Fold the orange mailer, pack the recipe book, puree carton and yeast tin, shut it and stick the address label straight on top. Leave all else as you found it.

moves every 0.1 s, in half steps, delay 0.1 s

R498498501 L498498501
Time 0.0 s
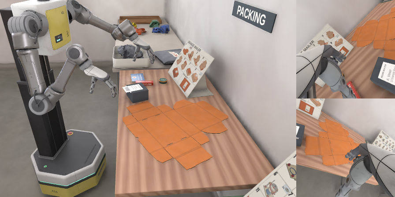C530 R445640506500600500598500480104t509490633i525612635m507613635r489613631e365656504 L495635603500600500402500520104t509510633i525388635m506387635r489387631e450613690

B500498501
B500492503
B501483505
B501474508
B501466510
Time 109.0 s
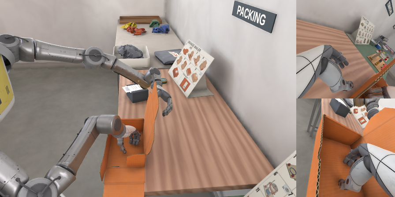C530 R478684454507600499551498586051t514520633i524586635m507587635r489588631e417648359 L514659495462542418407480532049t513482634i525417635m506416636r488416632e428608540

L444488508498496501500t500501500i500499500m500499500r500499500
R498546490 L437488498498494501500
L439488487497490504500t500503500i500498500
L443484474497486504500t499506500i500497500m500498500r500497500
L454480462495484503500t499506501i500499500m500499500r500499500
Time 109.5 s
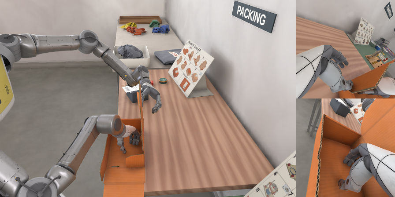C530 R478684454507600498551498586051t513519633i524586635m507587635r489588631e417648359 L500655496468541415406480526047t514479634i525416635m506416636r488416632e418593562

L469474453495482503500t498509501i500498500m500498500r500497500
L486472447495480503500t499507501i500501500m500501500r500501500
L500470447496482502500t499507500
L507474453496484502500t500501500m500502500
L510482460496486502500t500499500r500504500
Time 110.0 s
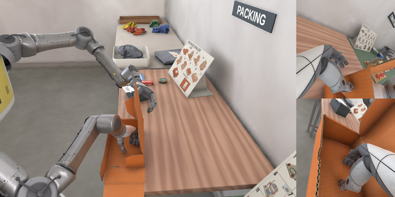C530 R478684454507600498551498586051t513519633i524585635m507587635r489588631e417648359 L495648485481538409403480512054t513486634i525415635m506415636r488415632e410590572

L512490465496488502500t501488499i500505499m500503499r500506500
L511492471498490501500t500493499i500504499m500502499
L507498477501492502500t500493500i500504500m500502500r500504500
L506500480501492502500t500497500i500503500m500503500r500504500
L508502479498492501500t500497500i500503500
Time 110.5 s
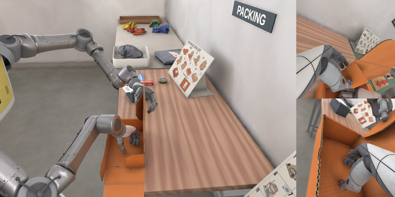C530 R478684454507600498551498586051t514519633i524586635m507587635r489588631e417648359 L497646480489537408402479503041t514476633i525420635m506418635r488421632e409593572

L510504480498494501500t500496500i500504500m500504500r500503500
L510506484498494501500t500495500i500504500m500503500r500503500
L510504484t500494499i500504500m500503500
L508506485500496500500t500493498i500505499m500504499r500503500
L508506485t500493498i500505499m500504499r500503500
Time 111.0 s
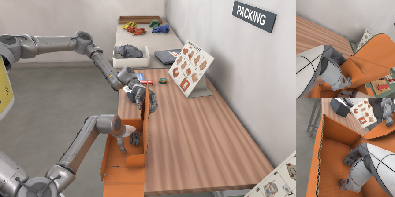C530 R478684454507600498551498586051t514519633i524586635m507587635r489588631e417648359 L498645477494536407402480499029t515469633i525426635m506423635r488426632e409597572

L509506487t500493499i500505499m500504499
L507506488t500494499m500503500r500502500
L508506489t500494499i499504500m500503500r500502500
L508506489t499494499i499504500m500504500r500503500
L509506491t499493498i499505499m500504499r500503500
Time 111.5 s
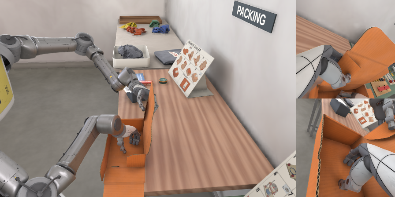C530 R478684454507600498551498586051t514519633i524586635m507587635r489588631e417648359 L499646475494536407402480498014t517460631i524432634m506429634r488430632e410598571

L507506492t499493499i500505499m500504500r500503500
L507506492t500492498i500505498m500504499r500503500
Lt499492498i500506499m500504500
Lt500490497i499508498m500504499r500503500
Lt500489496i499509498m500504499
Lt500487495i499510497m500504499r500505498
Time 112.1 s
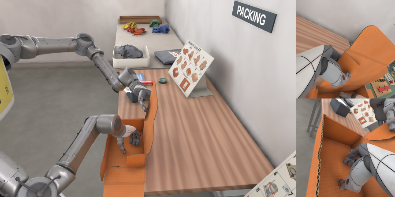C530 R478684454507600498551498586051t514519633i524586635m507587635r489588631e417648359 L500646475495536407402480498005t518457631i524436634m506435634r488435632e411598570

Lt500486495i499511497m500505499r500505498
Lt501484494i499511496
L501504493t501482493i499512496m500506498
L499504494t501480492i499513495m500506498
L499502494t501485494i499510496m500505498r500503499
L500502496t500495498i499503499m500502499r500501500
L499502498t500499500i499500500m500501500r500501500
L500502500t500500499m499500500r500501500
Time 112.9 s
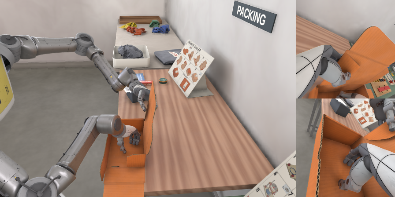C530 R478684454507600498551498586051t514519633i524586635m507587635r489588631e417648359 L500646475495536407402480498005t518457631i525436634m507435635r488434632e410598571

L499502503t500499500
L499502503i500500499r500500499
L498502505t500500499i500498500m500499500r500499499
L498500510501502502500t500503499i500494500m501495499r500495499
L497500512501504502500t500503500i500498500m501497499r500497499
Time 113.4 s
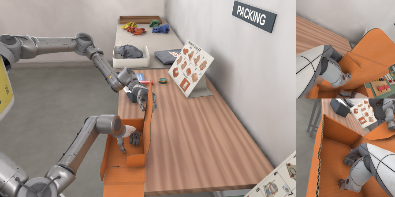C530 R478684454507600498551498586051t514519633i524586635m507587635r489588631e417648359 L499646475494536407402480498009t517459632i524435634m506434635r488433632e410598571

L497500512501506502500t499505500i500496500m501495499r500495499
L497502512500506500500t499505501m500496500r500495499
L498502514500506500500t498510501i501493501m500493500r501492499
L499504516500506500500t499508502m500497501r501497500
L499504516501508502500t498510501i501492501m500496501r500497501
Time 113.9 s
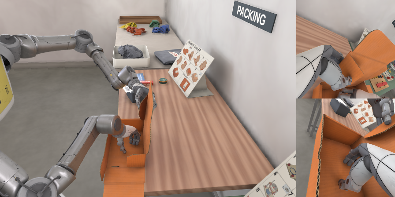C530 R478684454507600498551498586051t514519633i524586635m507587635r489588631e417648359 L497645479490536407402480503032t515473633i525426635m507424635r489422631e410593572

L499506516501508502500t499507500i500497500m500499500r500500501
L496510520502510499500t499509500i500496500m500496500r500497500
L492520526502512499500t499504500i500499500m500499500r500499500
L494526534502516499500i500496500m500496500r500496500
L497528546503516501500t500501500i500494500m500494500r500493500
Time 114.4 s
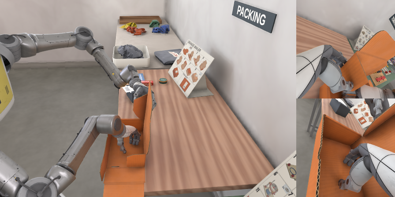C530 R478684454507600498551498586051t514519633i524586635m507587635r489588631e417648359 L495648484483537409403480510047t513484634i525420636m507420635r489420631e410590572

L496518571504512500500t500502500i500494500m500493500r500493500
L490502591504508498500r500495500
L463494577511510490500
R498542490 L435496546519514484500
R495526489 L416498515526518481500
